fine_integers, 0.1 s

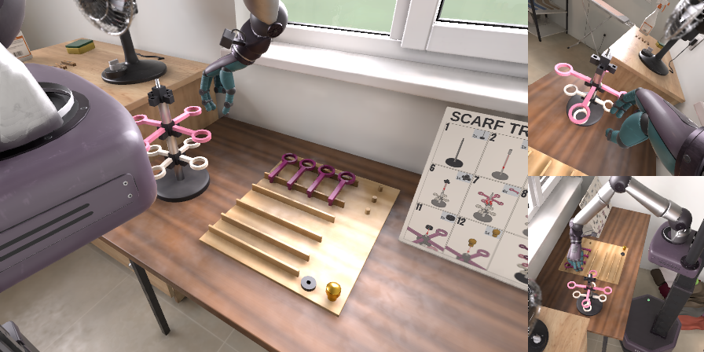R 477 269 223, -19 -3 -98, -23 97 2, 29, tips 15 25 124, 24 69 125, 6 69 125, -10 40 66, -22 39 59. Base. Camera 51 -325 563, 55 57 -61, 70 -71 -3
47745,26909,22259,3424,-29299,51,2925,1518,2454,12450,2418,6881,12531,636,6877,12546,-994,4013,6555,-2160,3888,5947,0,0,0

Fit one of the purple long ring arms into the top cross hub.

51167,21943,16600,3148,-30161,-34,2945,1533,2461,12452,2419,6916,12524,628,6904,12544,-996,4021,6579,-2086,3891,5901,-5,9,0
